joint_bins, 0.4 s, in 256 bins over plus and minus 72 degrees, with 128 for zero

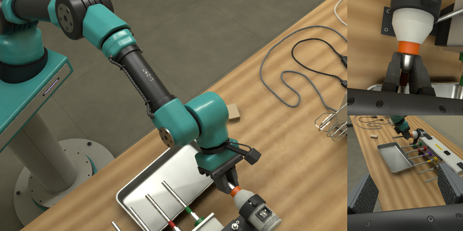R joints 22 3 121 84 51 30, 486 -303 289, 74 64 -21, 68 -67 31, 94. L joints -16 65 52 -9 37 1, 888 15 93, 45 -34 -82, -33 -92 20, 17. Camera 1069 -341 978, -37 43 -82, 85 51 -11

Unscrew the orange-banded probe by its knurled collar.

128 128 128 128 128 128 255 139 135 105 191 153 102 0
